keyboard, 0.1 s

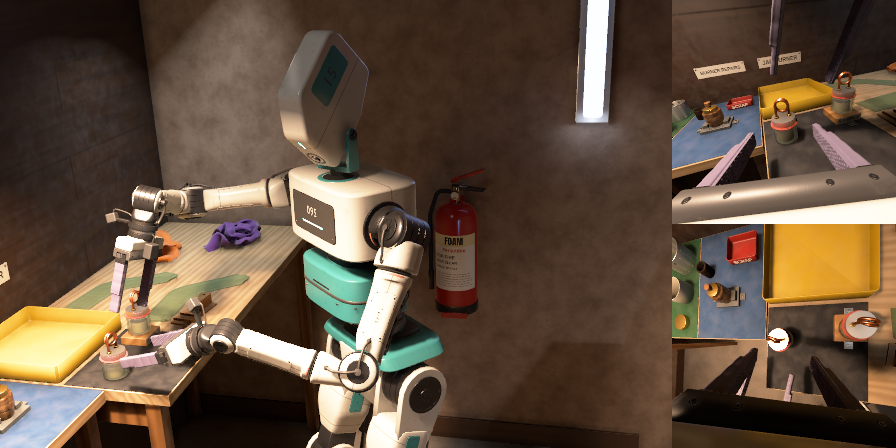R -541 748 1695, -26 95 -20, 36 28 89, 96. L -506 839 1623, -86 31 40, 42 0 91, 104. Base. Camera 921, -2 32 95, 100 6 0

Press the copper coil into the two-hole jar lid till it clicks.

esc
